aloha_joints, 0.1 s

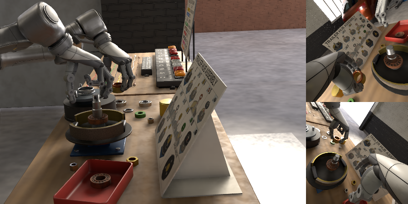R joints 95 68 -71 126 81 -66 54, 594 -116 201, 0 -1 -100, 86 51 -1, 75, tips 11 5 134, 26 96 136, 7 97 135, -11 44 71. L joints 70 55 -45 117 70 -82 43, 648 132 157, -1 0 -100, -87 50 0, 32, tips 14 -25 134, 25 -74 135, 6 -74 136, -11 -46 60. Torso joints 543. Base. Camera 789 -1104 487, -2 95 -30, 100 1 -4
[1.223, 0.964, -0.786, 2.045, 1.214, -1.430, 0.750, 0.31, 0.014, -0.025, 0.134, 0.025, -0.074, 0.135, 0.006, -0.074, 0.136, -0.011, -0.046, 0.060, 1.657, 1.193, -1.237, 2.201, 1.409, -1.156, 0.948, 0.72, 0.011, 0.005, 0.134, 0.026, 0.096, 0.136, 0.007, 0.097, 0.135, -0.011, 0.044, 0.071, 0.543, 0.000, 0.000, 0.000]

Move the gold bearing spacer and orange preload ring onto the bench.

[1.110, 1.008, -0.807, 2.023, 1.155, -1.324, 0.669, 0.17, 0.014, -0.039, 0.131, 0.025, -0.066, 0.133, 0.006, -0.068, 0.134, -0.011, -0.045, 0.061, 1.705, 1.049, -1.253, 2.165, 1.363, -1.197, 1.060, 0.73, 0.011, 0.005, 0.134, 0.026, 0.097, 0.136, 0.007, 0.096, 0.135, -0.011, 0.044, 0.071, 0.543, 0.000, 0.000, 0.000]
